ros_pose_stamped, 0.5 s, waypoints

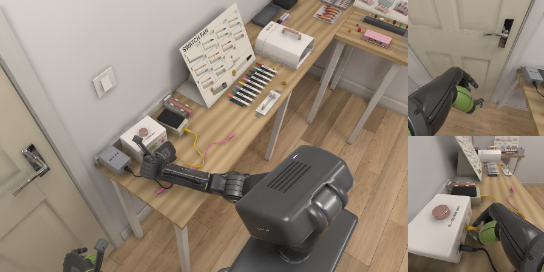R 610 -216 36, 58 -14 -80, -23 -97 0, 0, tips 15 37 124, 16 57 125, 7 45 63, -10 43 56, -22 41 51. L 459 222 184, 28 -53 -80, -88 -48 0, 17, tips 15 -24 124, 15 -69 126, 6 -44 74, -10 -40 66, -21 -39 59. Base. Camera 38 284 1119, 35 -49 -80, -81 -59 1
right_pose: {position: {x: 0.6098, y: -0.2156, z: 0.0363}, orientation: {x: 0.942, y: -0.111, z: 0.315, w: 0.038}}
right_gripper: {position: 0.0000}
right_thumb: {thumb_x: 0.0154, thumb_y: 0.0367, thumb_z: 0.1237}
right_index: {index_x: 0.0159, index_y: 0.0570, index_z: 0.1254}
right_middle: {middle_x: 0.0068, middle_y: 0.0448, middle_z: 0.0629}
right_ring: {ring_x: -0.0103, ring_y: 0.0429, ring_z: 0.0563}
right_little: {little_x: -0.0219, little_y: 0.0414, little_z: 0.0511}
left_pose: {position: {x: 0.4588, y: 0.2218, z: 0.1838}, orientation: {x: 0.815, y: -0.485, z: 0.272, w: 0.164}}
left_gripper: {position: 0.0169}
left_thumb: {thumb_x: 0.0153, thumb_y: -0.0242, thumb_z: 0.1243}
left_index: {index_x: 0.0154, index_y: -0.0688, index_z: 0.1258}
left_middle: {middle_x: 0.0058, middle_y: -0.0435, middle_z: 0.0741}
left_ring: {ring_x: -0.0102, ring_y: -0.0400, ring_z: 0.0659}
left_little: {little_x: -0.0213, little_y: -0.0392, little_z: 0.0592}
base: {forward: 0.0000, left: 0.0000, turn_left: 0.000}

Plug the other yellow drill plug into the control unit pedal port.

right_pose: {position: {x: 0.6145, y: -0.2169, z: 0.0368}, orientation: {x: 0.942, y: -0.110, z: 0.316, w: 0.038}}
right_thumb: {thumb_x: 0.0227, thumb_y: 0.0647, thumb_z: 0.1107}
right_index: {index_x: 0.0220, index_y: 0.0276, index_z: 0.1103}
right_middle: {middle_x: 0.0068, middle_y: 0.0448, middle_z: 0.0628}
right_ring: {ring_x: -0.0104, ring_y: 0.0430, ring_z: 0.0559}
right_little: {little_x: -0.0212, little_y: 0.0407, little_z: 0.0512}
left_pose: {position: {x: 0.4597, y: 0.2217, z: 0.1833}, orientation: {x: 0.815, y: -0.485, z: 0.271, w: 0.164}}
left_gripper: {position: 0.0171}
left_thumb: {thumb_x: 0.0154, thumb_y: -0.0240, thumb_z: 0.1243}
left_index: {index_x: 0.0152, index_y: -0.0688, index_z: 0.1257}
left_middle: {middle_x: 0.0057, middle_y: -0.0435, middle_z: 0.0742}
left_ring: {ring_x: -0.0104, ring_y: -0.0401, ring_z: 0.0654}
left_little: {little_x: -0.0215, little_y: -0.0392, little_z: 0.0586}
base: {forward: 0.0000, left: -0.0001, turn_left: 0.000}
